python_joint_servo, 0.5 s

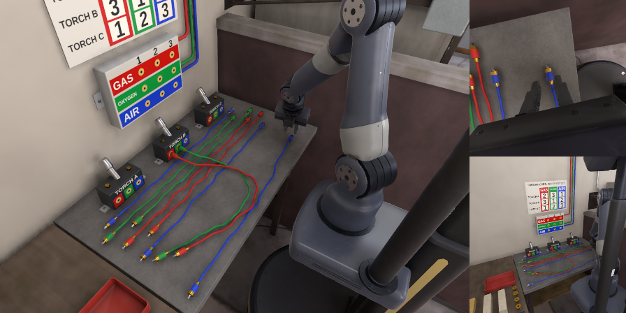R joints 32 26 116 -34 29 79, 337 -248 65, 4 -35 -94, -99 -12 0, 28. Torso joints 462. Base. Camera 88 620 748, 35 -63 -69, -86 -51 3
arm.servo_j([0.566, 0.455, 2.020, -0.587, 0.509, 1.380])
arm.gripper.move(0.028)
torso.move(0.462)
base.move(0.000, 0.000, 0.000)

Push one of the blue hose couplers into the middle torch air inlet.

arm.servo_j([0.574, 0.478, 2.019, -0.626, 0.500, 1.436])
